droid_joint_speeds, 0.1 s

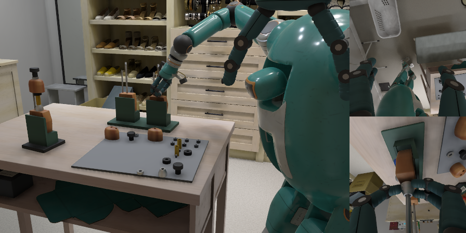R joints 62 105 -67 126 63 -61 -6, 419 -463 139, 40 -26 -88, 54 84 0, 17, tips 0 -19 129, 12 14 129, -12 15 130. L joints 107 113 -67 111 -62 111 -7, 301 437 381, -1 0 -100, 82 -58 -1, 126, tips 0 75 145, 12 -74 147, -12 -74 147. Torso joints 473. Base. Camera 485 837 466, -10 -95 -31, -99 10 0

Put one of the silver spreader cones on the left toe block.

[-0.02, 0.02, -0.01, 0.00, 0.00, 0.08, -0.09, 0.99, 0.000, -0.035, 0.018, 0.000, 0.026, 0.014, 0.000, 0.036, 0.016, 0.00, 0.00, 0.00, 0.00, 0.00, 0.00, 0.00, 0.00, 0.000, 0.000, 0.000, 0.000, 0.000, 0.000, 0.000, 0.000, 0.000, 0.000, 0.000, 0.000, 0.00]
